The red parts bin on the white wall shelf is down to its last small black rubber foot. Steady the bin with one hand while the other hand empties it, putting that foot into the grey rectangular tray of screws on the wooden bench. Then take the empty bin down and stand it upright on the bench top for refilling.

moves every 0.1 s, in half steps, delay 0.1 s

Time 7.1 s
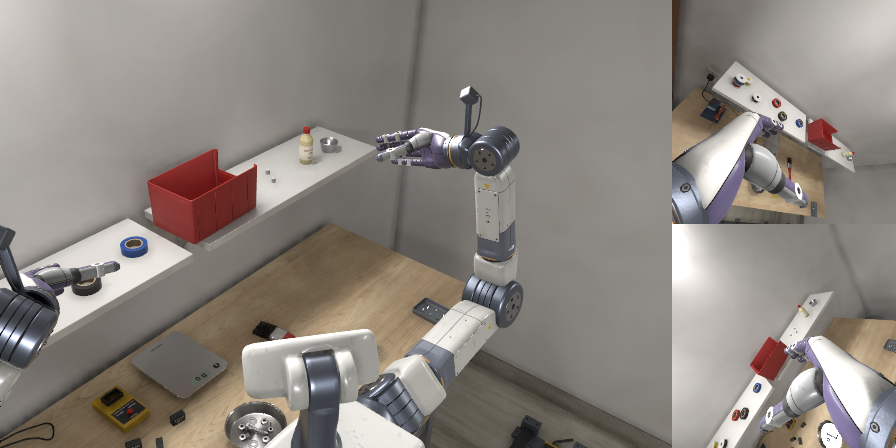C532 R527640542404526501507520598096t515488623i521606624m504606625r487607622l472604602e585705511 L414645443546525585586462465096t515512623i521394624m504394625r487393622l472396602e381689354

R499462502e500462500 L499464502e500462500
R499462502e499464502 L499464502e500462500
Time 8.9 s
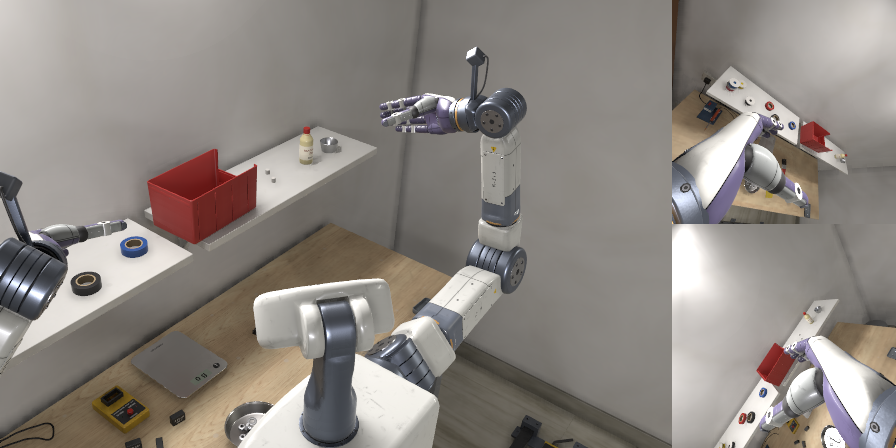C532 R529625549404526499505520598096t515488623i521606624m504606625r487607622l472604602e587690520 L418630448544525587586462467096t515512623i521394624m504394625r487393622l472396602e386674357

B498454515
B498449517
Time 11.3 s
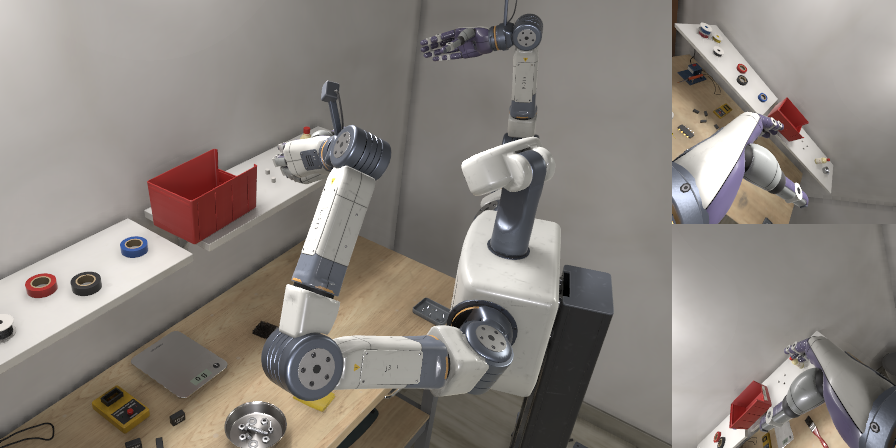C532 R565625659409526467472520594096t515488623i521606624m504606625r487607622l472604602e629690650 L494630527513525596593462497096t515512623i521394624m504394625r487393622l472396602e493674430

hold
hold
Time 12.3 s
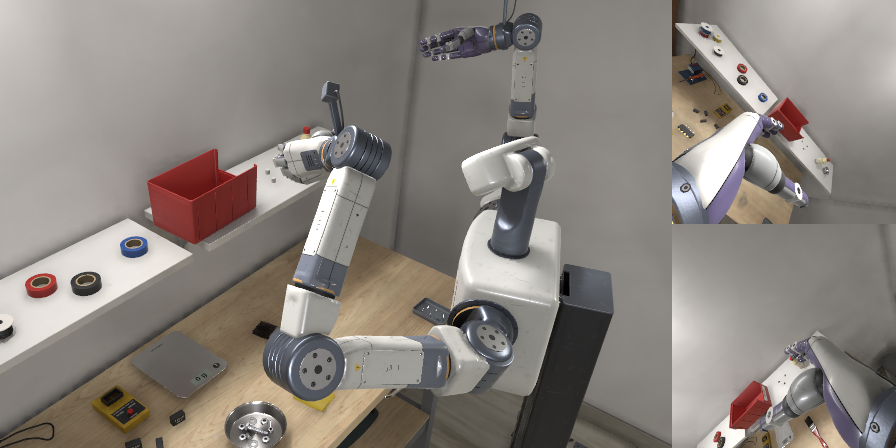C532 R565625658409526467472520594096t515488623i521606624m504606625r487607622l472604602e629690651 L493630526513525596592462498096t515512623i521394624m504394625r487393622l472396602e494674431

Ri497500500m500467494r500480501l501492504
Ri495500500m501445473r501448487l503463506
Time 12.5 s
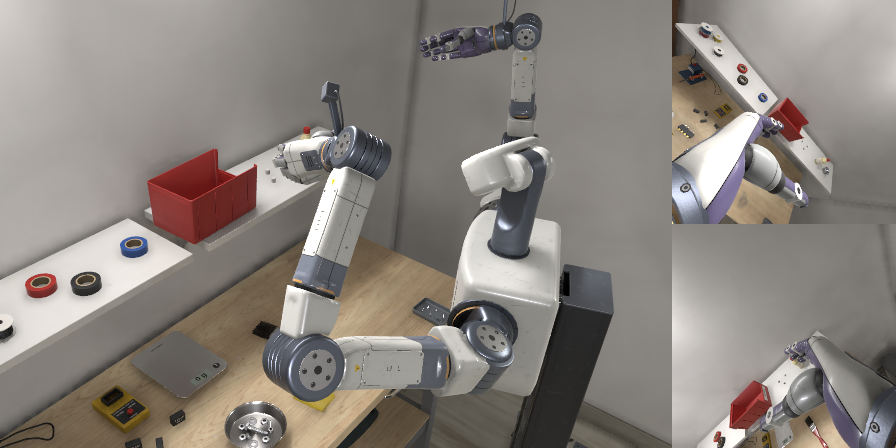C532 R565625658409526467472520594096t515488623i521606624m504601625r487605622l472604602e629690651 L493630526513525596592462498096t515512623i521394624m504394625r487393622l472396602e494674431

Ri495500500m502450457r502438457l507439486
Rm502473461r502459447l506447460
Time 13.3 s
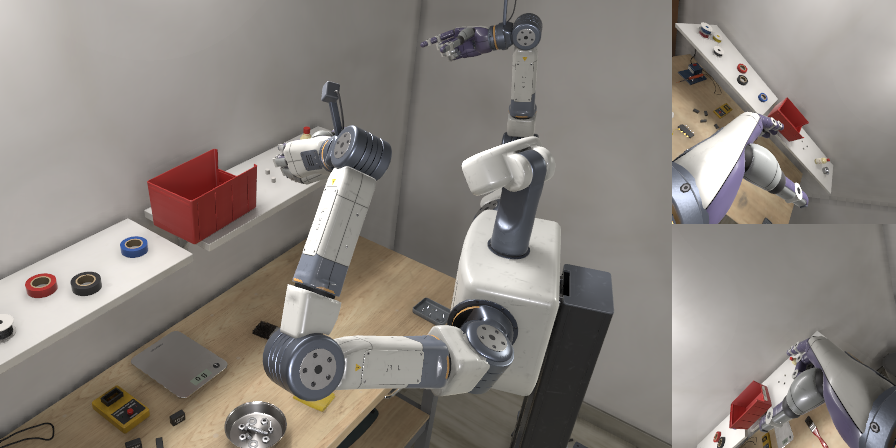C532 R565625658409526467472520594072t515488623i515605624m506543575r490540568l479538563e629690651 L493630526513525596593462498096t515512623i521394624m504394625r487393622l472396602e494674431

R496504502497502500500t500509502i500485502r500500499l500501497 L499500502t500491501i500509501m500509500r500510500l500507504
R488512508489506501500t500512501i500483498r500500499 L496502505497498500500t500489501i500512501m500512500r500512500l500509505
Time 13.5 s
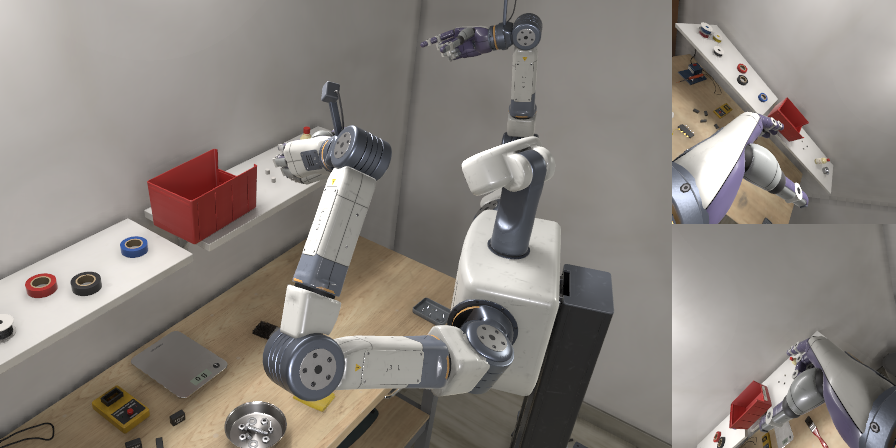C532 R565625658409526467472520594071t515488623i515605624m506543575r490540567l479538562e629690651 L493630526513525596593462498096t515512623i521395624m504394625r487393622l472396602e494674431

R476522519476510503500t500513501i500485496 L492504509494496500500t500487501i500513501m500512500r500512500l501509504
R461538527464516505500t500510497i501487484 L488508514493496502500t500488500i500511500m500512500r500512500l501510504
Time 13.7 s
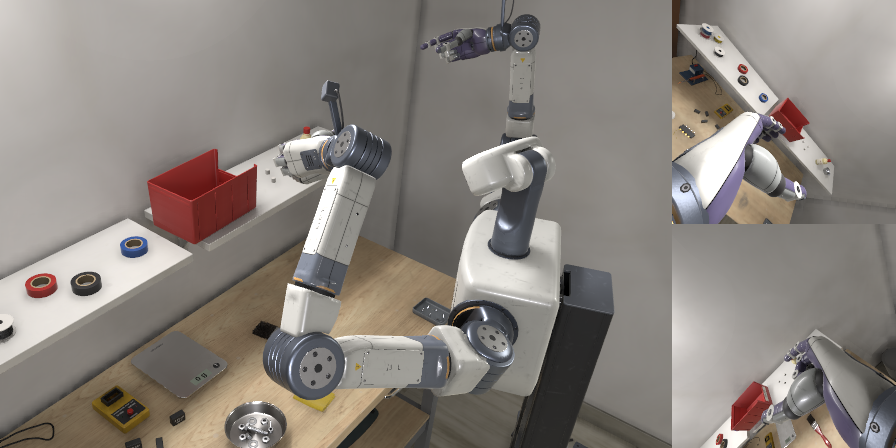C532 R563627659408524469475525593053t515498625i515589624m506543575r490540566l479539560e628691652 L493630527512526596593462499083t515503624i521405625m504404625r487403622l472403606e494673431

R451548532455522506500t500510492i501489485 L481510518492494501500t500488500i500511500m500512500r500512500l500508502
R444552534449524506500t500512484i501490489 L479512521492492501500t500489500i500510500m500511500r500511500l500509502
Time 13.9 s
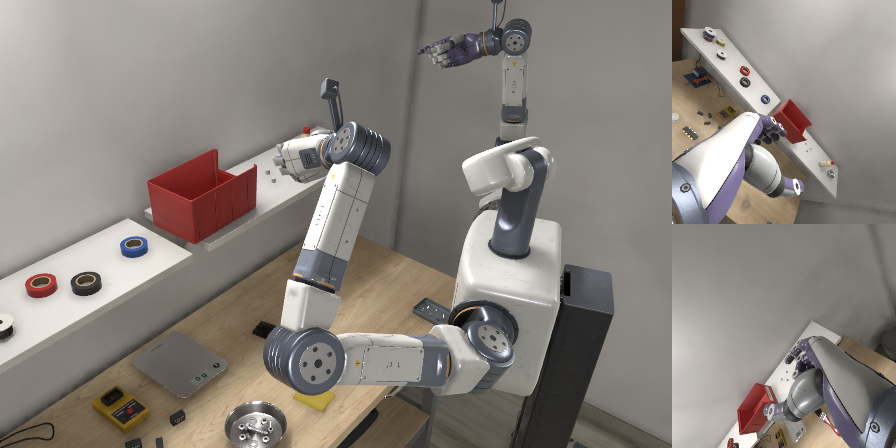C532 R560629662406519471478535591046t515503624i515584619m506543575r490540566l479539560e625694653 L492631528511528595593463501073t515497625i521410626m504408625r488408622l473407608e494672432

R441554531447526506500t500510485 L475514523490492499500t500491500i500503500m500502500r500505500
R445556526448526508500t501511490i501495500 L472516526490492499500t500499500i500502500m500502500r500502500l500502500
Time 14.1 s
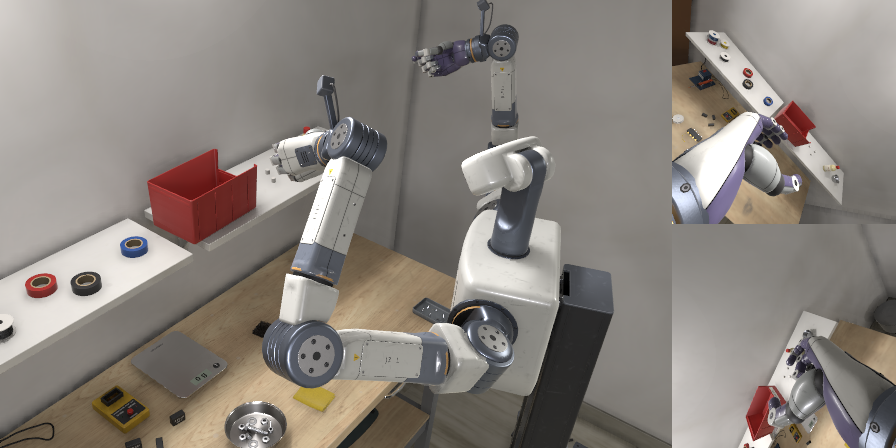C532 R552636667403510478487555582031t516513613i516575608m506543575r490540566l479539560e621698654 L489633531507532595593463506056t515489624i521418626m504417625r488417622l472414609e493671434

R446556522448528508500t499501499i500498499m500500499 L468520528492490501500t500492499i500505499m500504499r500501500l500502500
R443556519448528508500t500508499i501491497m500500497r500500498l500500498 L465522531493488499500t500501500i500502500m500502500
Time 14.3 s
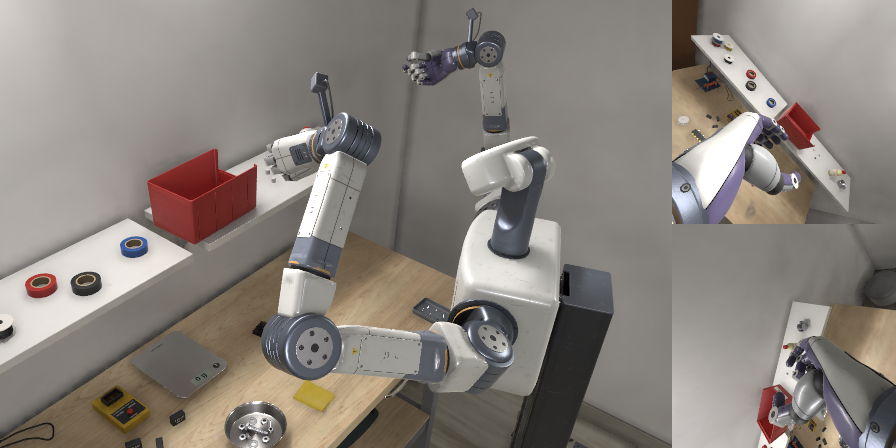C532 R548640669401505484491566574026t516517608i517573608m506543575r490540566l479539560e618702655 L486634533505535594592463509054t515486625i521418626m504417625r488418622l473416610e493670437

R440556517448528511500t501504499i500499500m500500499r499500500l500499500 L464524532491488498500t500501500m500501500
R441556512448526511500t501508496i501493498m500500499r500500499l500500499 L464526532491488498500
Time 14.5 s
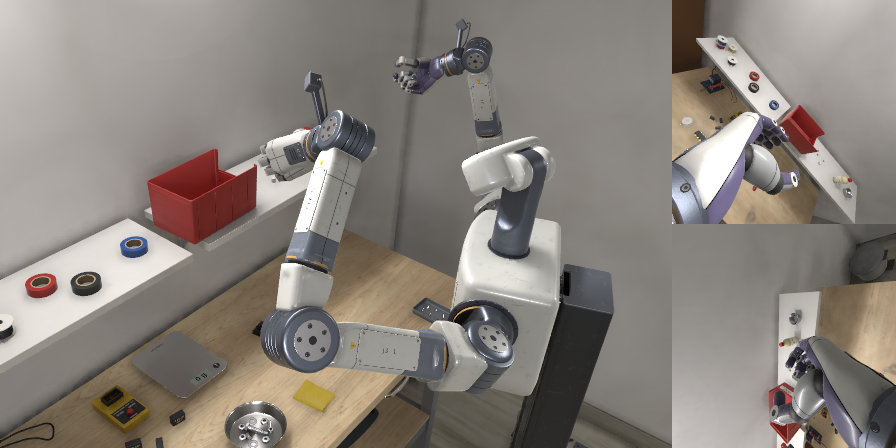C532 R540648672400498497497582557020t515521608i517568606m506543573r490540565l479539559e615705655 L481637537501538593592463515049t515484624i521421625m504419625r488419622l472417609e492670439

R441554510448526511500t501499499i500503501m500500502r500500501l500500501 L461528532494488498500
R442554505448528511500t500499500 L462528531496488499500
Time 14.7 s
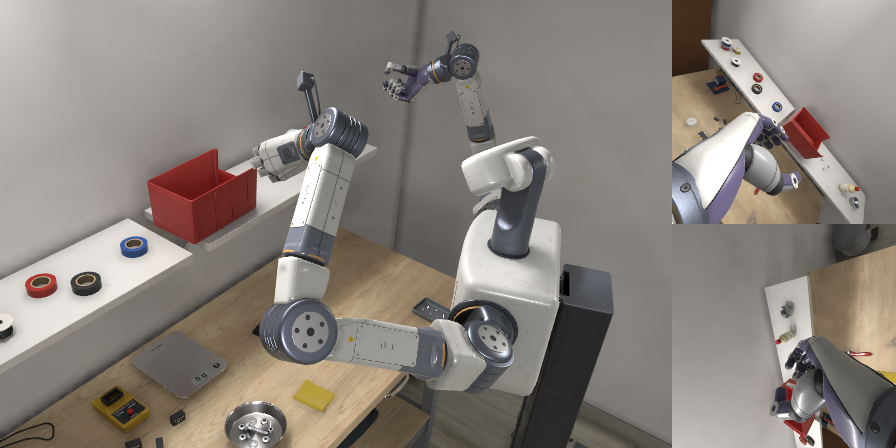C532 R535652673400495505498589545017t517524606i517568607m506543573r490540565l479539559e613708655 L479640539498540591591463519051t515486624i521420626m504419625r488419622l472417609e491669442

R441552501448528511500i499504502 L464528529496488499500
R439552497448528511500 L464528529494488498500
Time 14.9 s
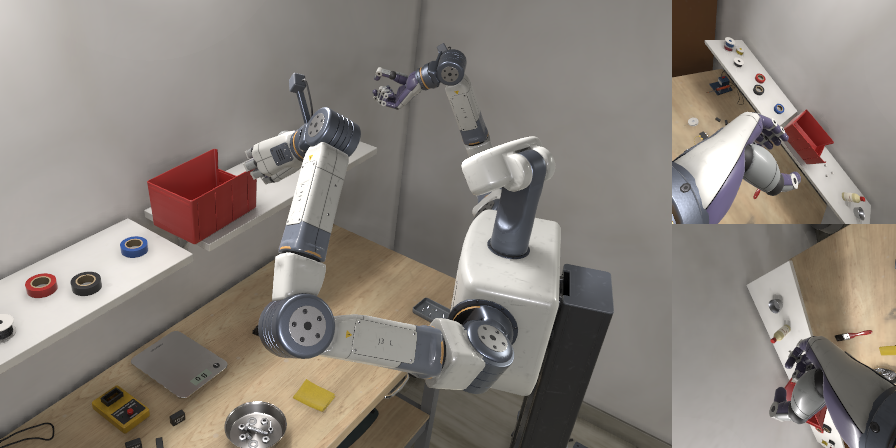C532 R527659675402493519498597523019t517523606i517570607m506543574r490540566l478539560e612709655 L473643543493542590590463524052t515487624i521420626m504419625r488419622l472417609e491670445

R439548494448528511500 L462528531494488498500
R437546490448526511500e482494503 L464530532496488499500
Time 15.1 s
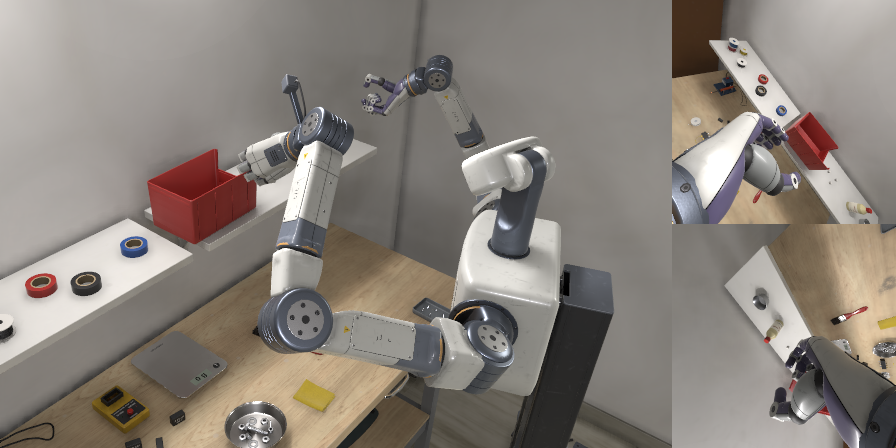C532 R521665675405494530495600505019t517523606i517571608m506543575r490540566l478539560e611709655 L469646547490545589588462529052t515487624i521420626m504419625r488419622l472417609e490670448

R437546487448526511500e460508503 L465532531496488499500
R435544483448526511500e438522501 L465532528496488499500
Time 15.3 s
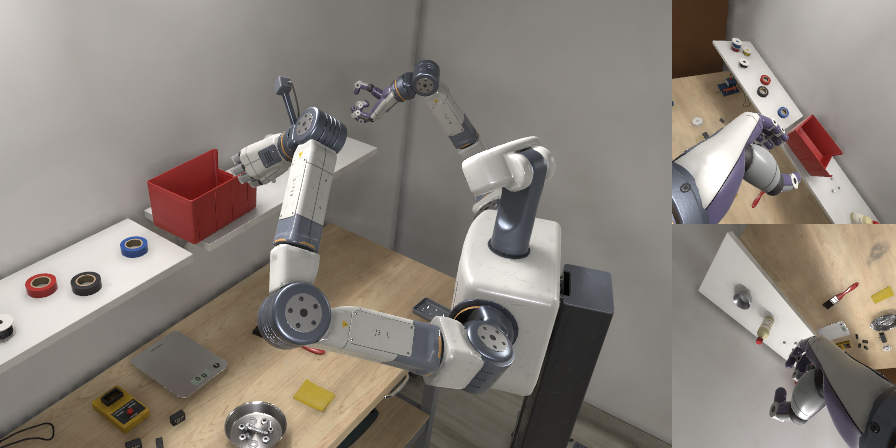C532 R516669674408496538492599490019t517523606i517571608m506543575r490540566l478539560e610708656 L466649549487546588587462532052t515487624i521420626m504419625r488419622l472417609e489670451

R433540479448526511500 L465532528494486500500e499498526
R432538475448526511500 L465532528494486500500e499496528
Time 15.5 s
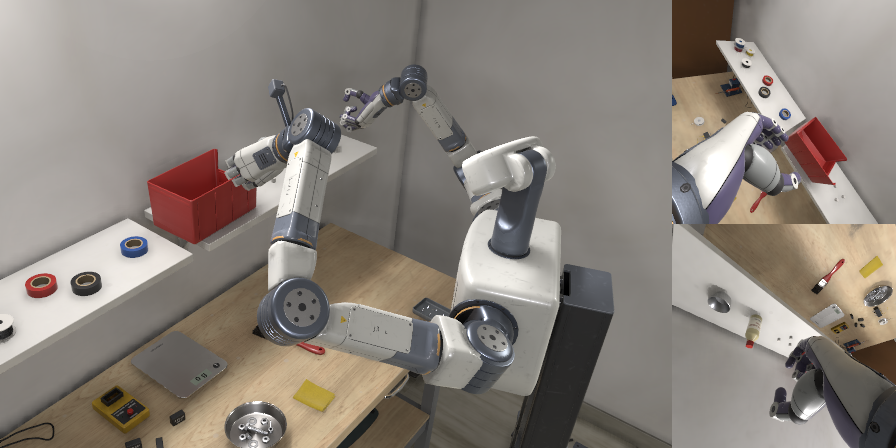C532 R507675673413502550485594468019t517523606i517571608m506543575r490540566l478539560e603710656 L461654553483548586585462538052t515487624i521420626m504419625r488419622l472417609e489671454

R433536471447526509500 L465532528494486500500e498498530
R431534466447526509500 L467536529494486500500
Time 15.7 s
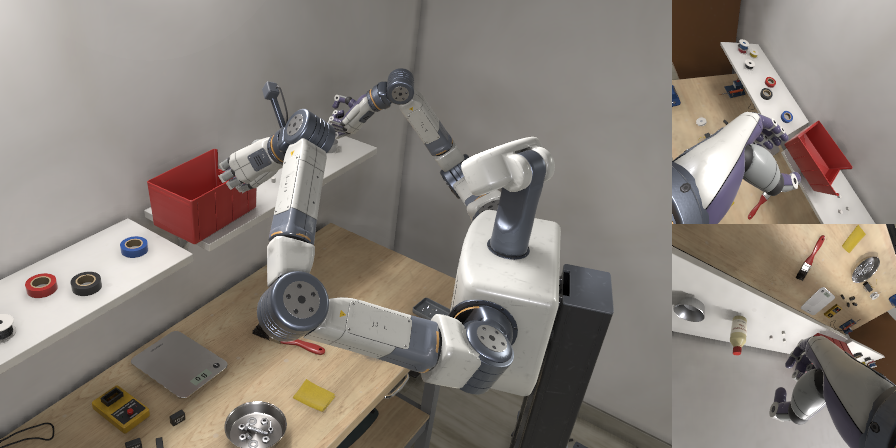C532 R500679670418510557478585453019t517523606i517571608m506543575r490540566l478539560e595713655 L457657556478550584583464543052t515487624i521420626m504419625r488419622l472417609e489670457

R428530464448524508500 L468534528494486500500
R426528460447524506500 L466534526493486502500
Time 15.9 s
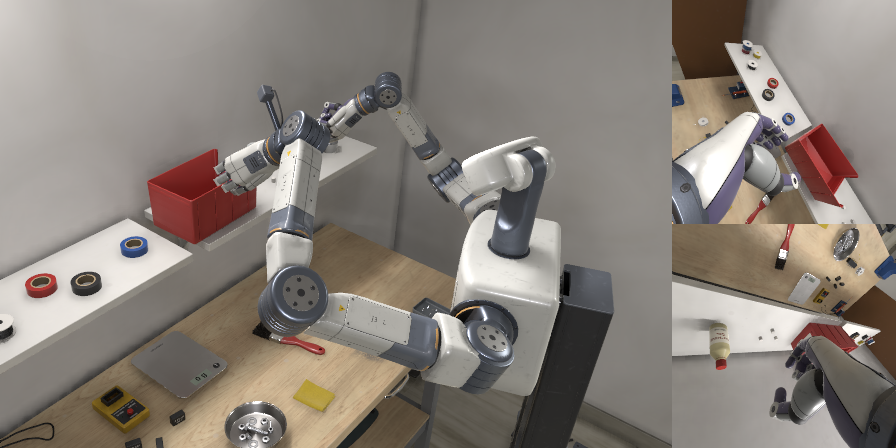C532 R493683667423519561470574440019t517523606i517571608m506543575r490540566l478539560e586715654 L454661559474552582580465548052t515487624i521420626m504419625r488419622l472417609e488670461

R423524454447524506500 L466536526493486505500
R424520453448524505500 L466536526493486505500
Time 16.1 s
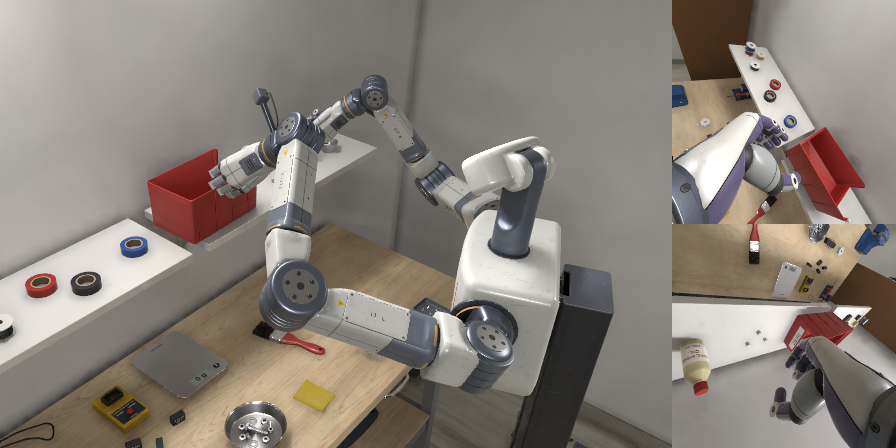C532 R485686662428530563462560429019t517523606i517571608m506543575r490540566l478539560e577717651 L450664562469553579578467553052t515487624i521420626m504419625r488419622l472417609e488671465

R424516447446524504500 L468536525493486505500
R424514444446526504500 L468536525492486506500
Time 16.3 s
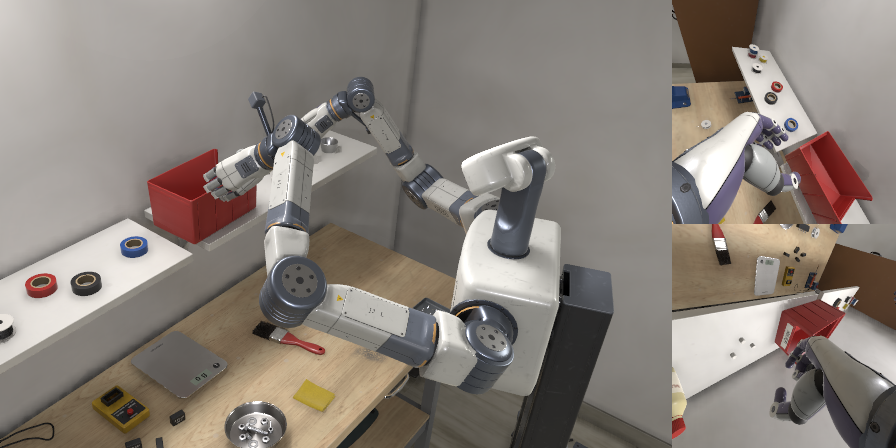C532 R477689657434541562455545423019t517523606i517571608m506543575r490540566l478539560e569718648 L446668565465555576576469558052t515487624i521420626m504419625r488419622l472417609e488671469

R421510439446526504500 L468536528491486508500
R419506437448524502500 L468536525491486508500
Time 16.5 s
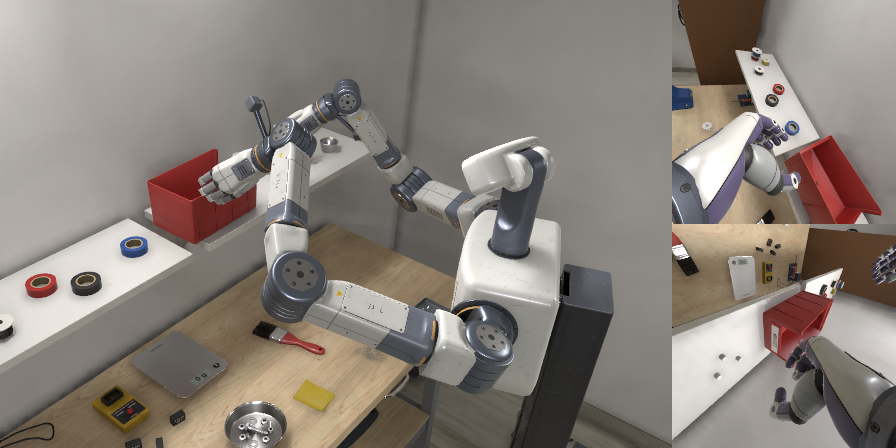C532 R469691651439553559447528420019t517523606i517571608m506543575r490540566l478539560e560718644 L442673567459556572573473562052t515487624i521420626m504419625r488419622l472417609e488672473

R418500433446524501500 L469536526489486509500e507500543
R419496432448526499500 L470532525489486509500
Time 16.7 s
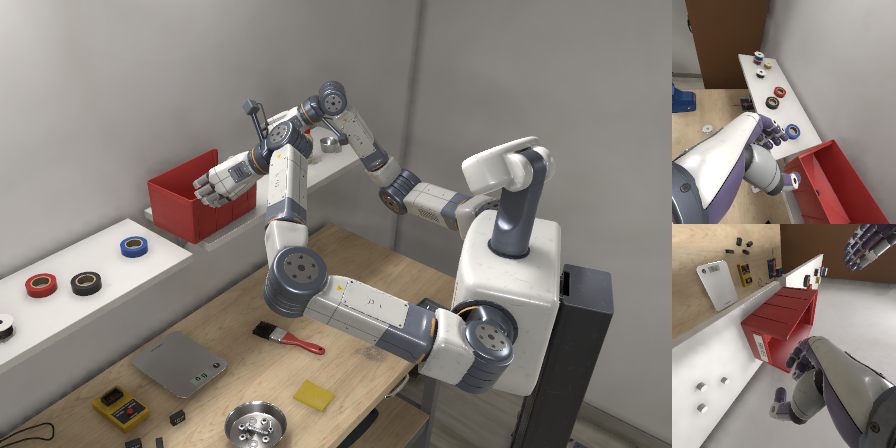C532 R462691645443561555441516421019t517523606i517571608m506543575r490540566l478539560e552718639 L439675569456557569571477566052t515487624i521420626m504419625r488419622l472417609e488673477

R419492429449526498500 L475528523489488509500
R418488426449528498500e433478434 L479526518492490509500
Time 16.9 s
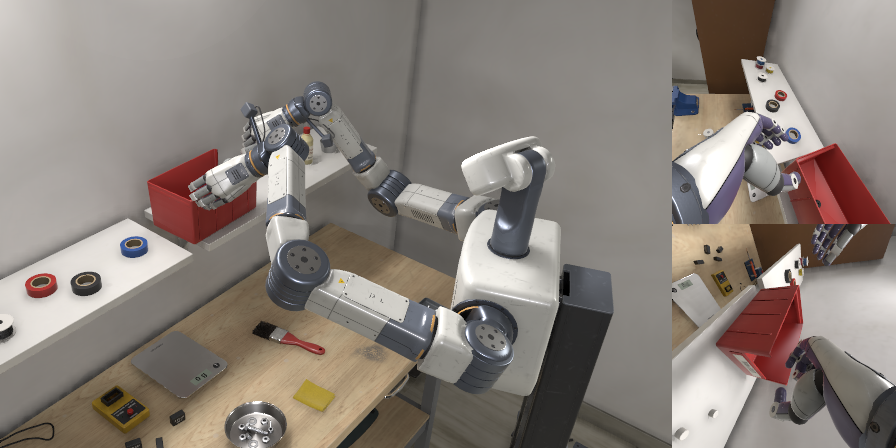C532 R453692638448572546434501425019t517523606i517571608m506543575r490540566l478539560e544716633 L436679572450559564569482570052t515487624i521420626m504419625r488419622l472417609e489673482

R421484426449528498500e437474432 L481522515492492509500
R426480427453526499500 L484518512493492508500
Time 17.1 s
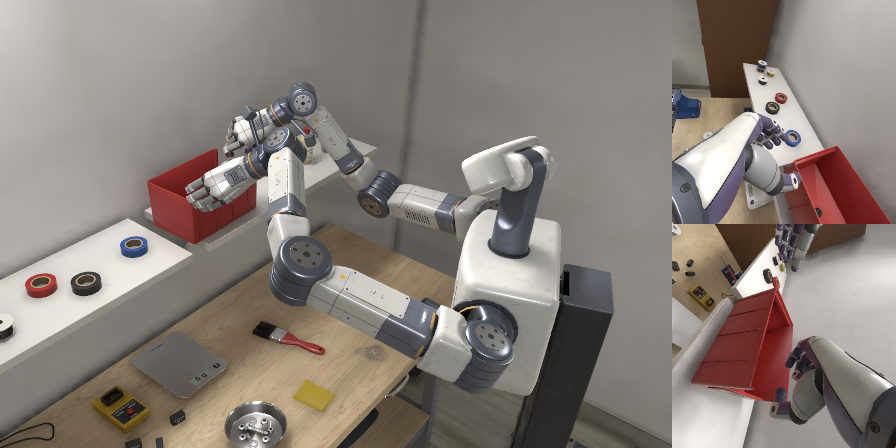C532 R443690628455582534425485436019t517523606i517571608m506543575r490540566l478539560e537713626 L433682574445559559566487574052t515487624i521420626m504419625r488419622l472417609e490674486

R436480436460524500500 L488514511495494506500
R454484452469520499500 L491510511496496505500
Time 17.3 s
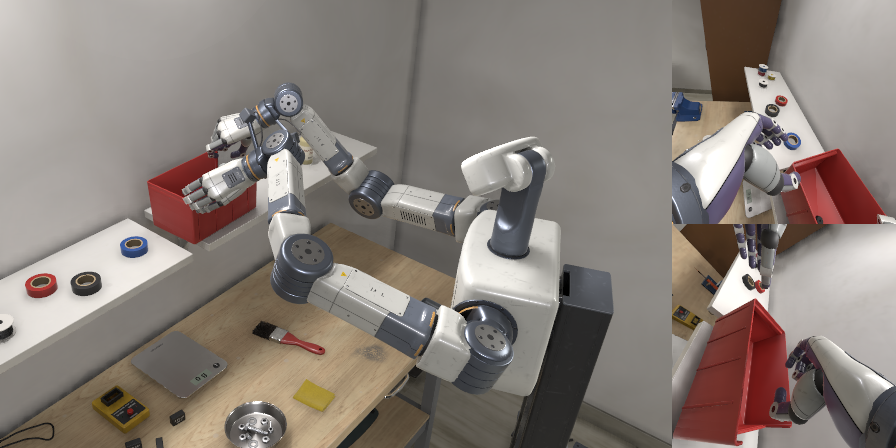C532 R435689619458588524419476446019t517523606i517571608m506543575r490540566l478539560e531710619 L431684575442559556564491576052t515487624i521420626m504419625r488419622l472417609e491674489

R473490474482512500500 L495506506497498503500
R488494489492506501500 L499502504
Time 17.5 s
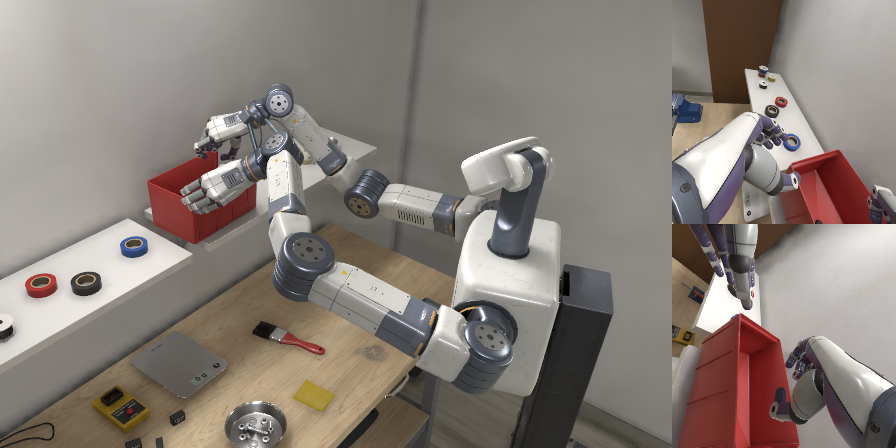C532 R431687615460590517416472454019t517523606i517571608m506543575r490540566l478539560e528707614 L430685576440559555563493577052t515487624i521420626m504419625r488419622l472417609e492675491

L502500501499500502500
hold
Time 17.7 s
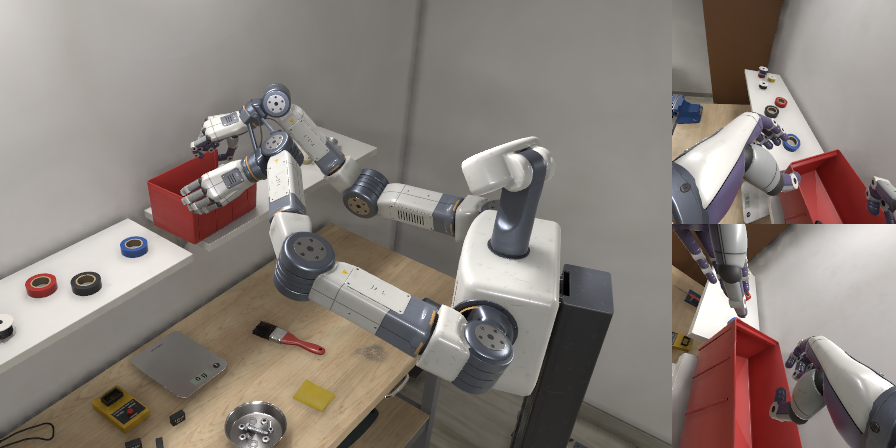C532 R430687614461590516415471456019t517523606i517571608m506543575r490540566l478539560e527705613 L430685576440559554563493577052t515487624i521420626m504419625r488419622l472417609e492675492

hold
R499504502 L488512508t500495500i500505500m500505500r500505500l500504500
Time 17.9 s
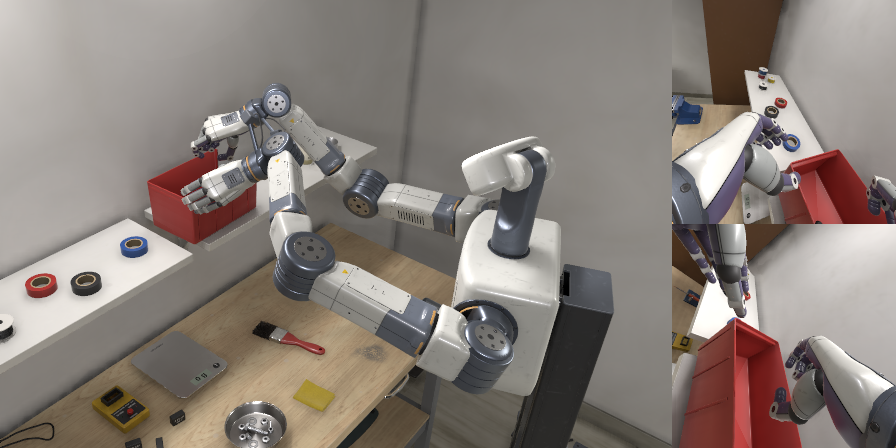C532 R430687614460590516415470457019t517523606i517571608m506543575r490540566l478539560e527706613 L430685576440559554564494577052t515487624i521420626m504419625r488419622l472417609e492675492

R499510502500500497500 L476524516
R496518502498500493500 L464538527i500505500m500505500r500505500l500504500
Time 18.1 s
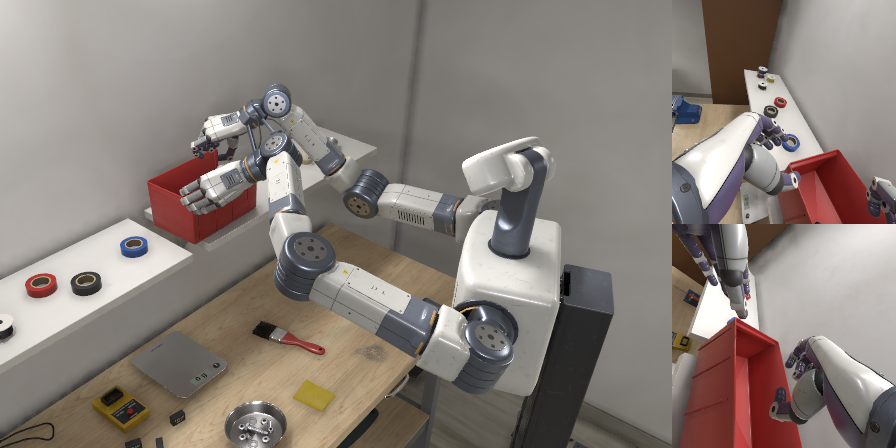C532 R430687614460590516415470456019t517523606i517571608m506543575r490540566l478539560e527706613 L429686577440559554563494577050t515486624i521421626m504420625r488420622l472418609e492676493

R495522503497500492500 L457544531t500496500i500506500m500505500r500505500l500504500
R492526503498500490500 L455550533t500496500i500506500m500505500r500505500l500504500
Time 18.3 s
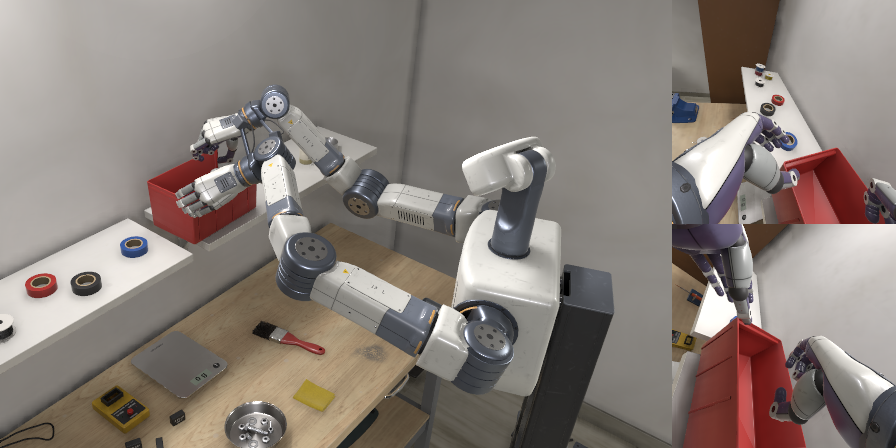C532 R430689614463592515414473457019t517523606i517571608m506543575r490540566l478539560e527706613 L424691580440559554564494577042t515482624i521425626m504425625r488424622l472421609e492678496

R492526503496500489500 L458550530t500496500i500506500m500505500r500505500l500504500
R493526502496500489500 L466542524t500496500i500506500m500505500r500505500l500504500
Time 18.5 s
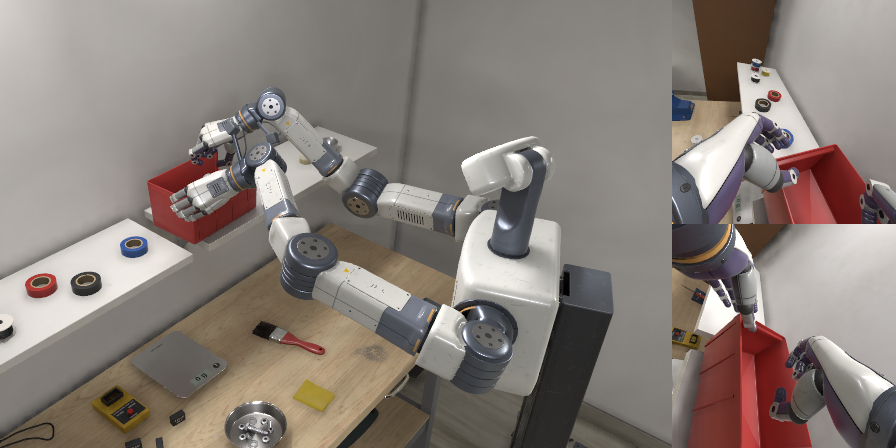C532 R429692614466593514413475457019t517523606i517571608m506543575r490540566l478539560e526705612 L419697584440559554564494577035t515479624i521430626m504428625r488428622l472424609e494681501

R494528500499500489500 L476532516t500496500i500506500m500505500r500505500l500504500
R493530502499500489500e499486502 L488514508t500496500i500506500m500505500r500505500l500505500
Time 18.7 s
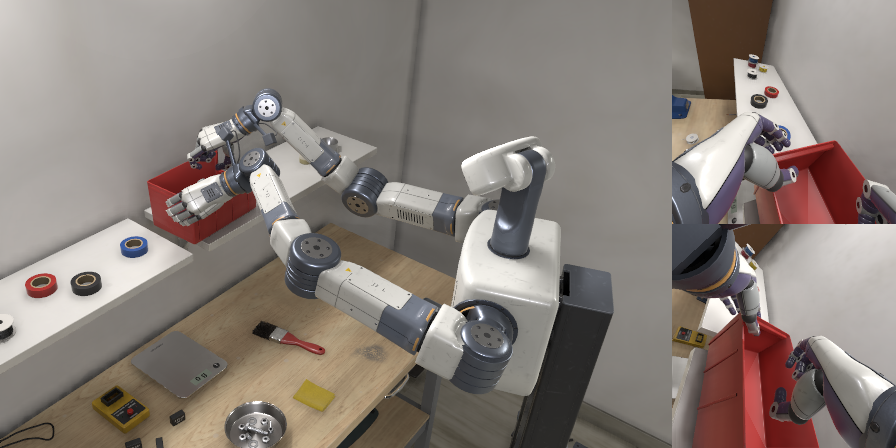C532 R428695615470595513412478457019t517523606i517571608m506543575r490540566l478539560e526704612 L416701586440559554564494577030t515477624i521433626m504431625r488431622l472427609e496685505

R493528502496500489500e500484503 L496506502t500496500i500507500m500505500r500505500l500505500
R493526502496500489500 Lt500495500i500506500m500505500r500505500l500505500e500494503
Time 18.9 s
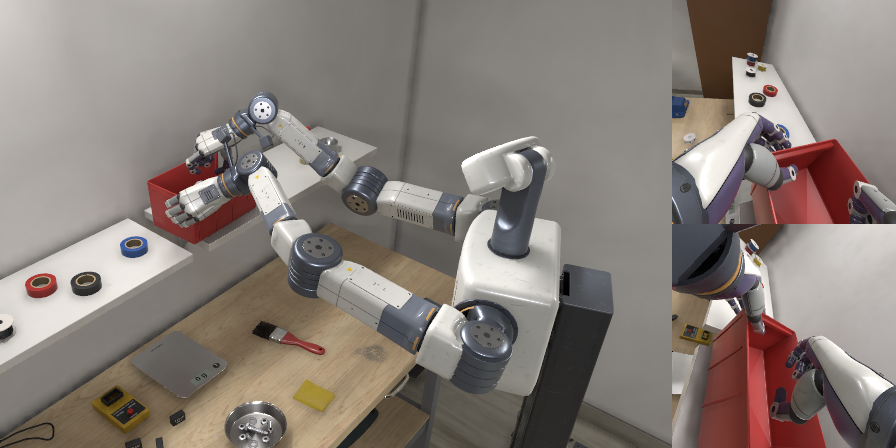C532 R427699615475596513411482457019t517523606i517571608m506543575r490540566l478539560e526703611 L415702587440559554564494577024t515475624i521437626m504434625r488434622l472430609e497686508

R493528502496500489500 L500500500t499495500i500507500m500505500r500505500l500505500
R493524502498500490500 Lt499495500i500507500m500505500r500505500l500506500
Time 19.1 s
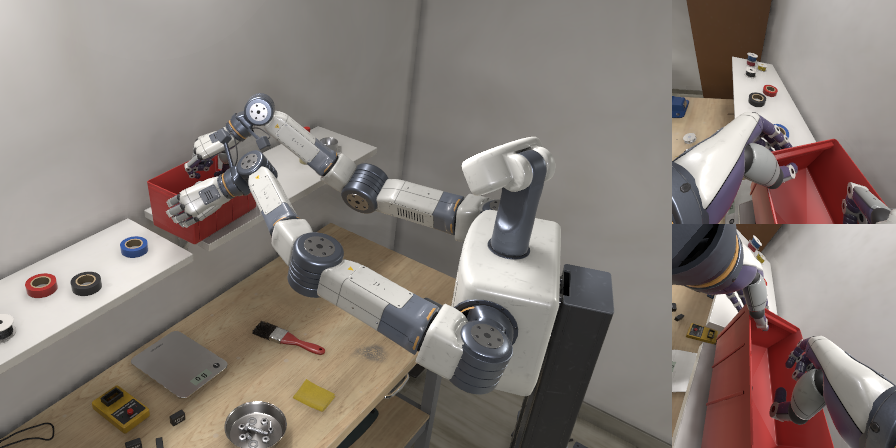C532 R427702615479597511411485458019t517523606i517571608m506543575r490540566l478539560e526701611 L415702587440559554563494577018t516472625i521441626m504438625r488437622l472433610e497685508

R493522502499500492500 Lt500495500i500507499m500505500r500505500l500506500
R496516502500500494500 Lt500495500i500506499m500505500r500505500l500506500
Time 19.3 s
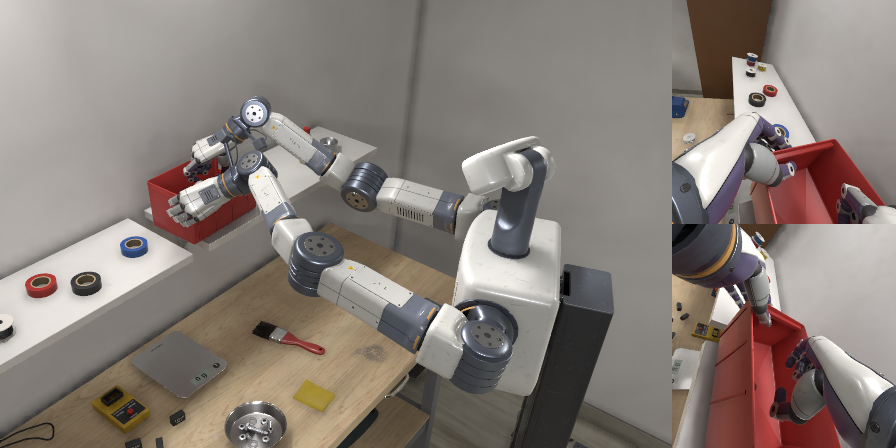C532 R427704615482598510410488458019t517523606i517571608m506543575r490540566l478539560e525699610 L415702587440559554564494577013t515470625i521444626m504440625r488439622l472436610e497685508

R497510500498500496500 Lt500495500i500502499m500505500r500505500l500506500
R499504502 Lt500495500m500505500r500506500l501506500
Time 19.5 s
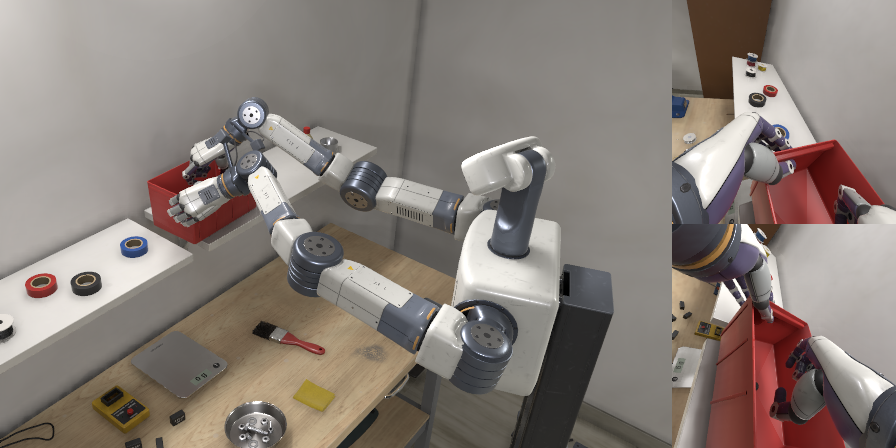C532 R426706615484598510410490458019t517523606i517571608m506543575r490540566l478539560e525698609 L415702587440559554563494577007t515467625i521447626m504443625r488443622l472439610e497685508

Lt500495500m500505500r500505500l501506500
Lt500494500
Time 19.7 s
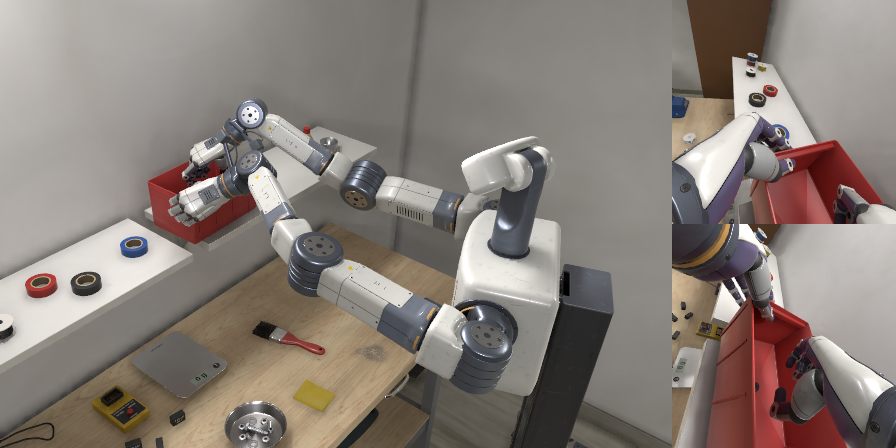C532 R426706615485598510410490458019t517523606i517571608m506543575r490540566l478539560e524697609 L415702587440559554563494577002t515464625i521447625m504447625r488447622l472444610e497685508

Lt500492498i500505499m500502499r500505500l500506500
Lt502476489i499513494m500506496r500504498
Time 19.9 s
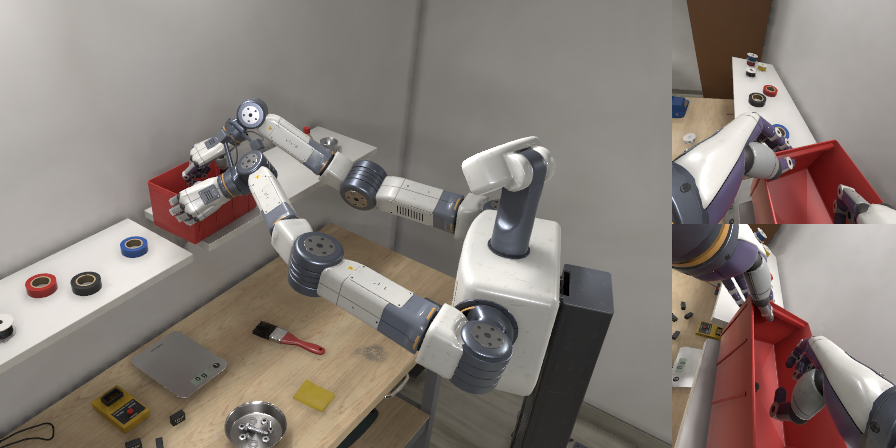C532 R426706615485598510410490458019t517523606i517571608m506543575r490540566l478539560e524698609 L415702587440559554563494577000t515463625i521447625m504448626r487448622l473447610e497685508

Lt505463478i498521489m501511493r501507497
R500504500 Lt506459475i498522488m501511493r502508496
